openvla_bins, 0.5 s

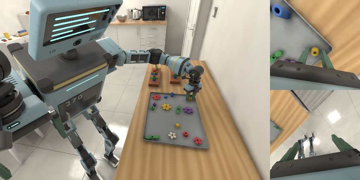R -225 140 311, 5 81 58, -64 47 -61, 110. L 394 58 963, 5 81 58, 94 -23 24, 40. Base. Camera 1429, -5 -81 -58

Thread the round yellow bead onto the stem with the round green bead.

128 128 128 128 128 128 255 128 128 128 128 128 128 49 128 128 128
